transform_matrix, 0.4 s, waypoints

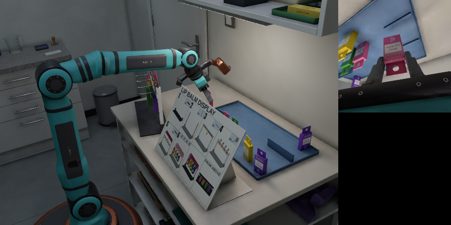R 703 -127 138, 38 -18 -91, 42 91 0, 45. Base. Camera -151 -1142 809, 46 74 -49, 82 -56 -8
matrix: -0.824 0.416 0.385 0.703 0.376 0.909 -0.179 -0.127 -0.424 -0.003 -0.905 0.138; gripper: 0.045
base: 0.000 0.000 0.000

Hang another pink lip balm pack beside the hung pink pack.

matrix: -0.825 0.415 0.384 0.638 0.375 0.910 -0.179 -0.033 -0.424 -0.003 -0.906 0.256; gripper: 0.043
